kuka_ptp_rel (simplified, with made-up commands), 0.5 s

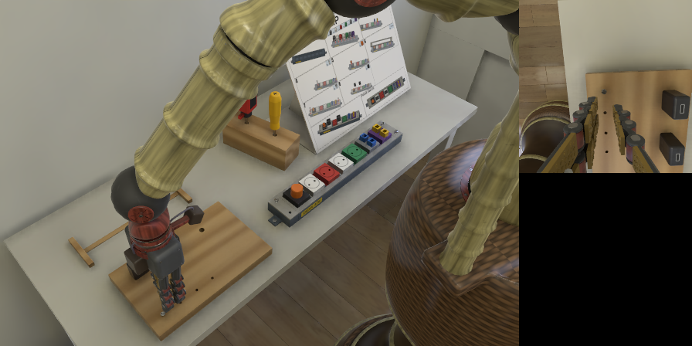R joints -72 32 37 76 -1 36 -34, 223 592 81, 1 -1 -100, 96 29 1, 21. Torso joints 260. Base. Camera -268 649 879, 62 -31 -72, -44 -90 0

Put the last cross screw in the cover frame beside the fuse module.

PTP_REL {A1 -1.36, A2 2.55, A3 -0.89, A4 -2.66, A5 0.05, A6 0.96, A7 1.31}
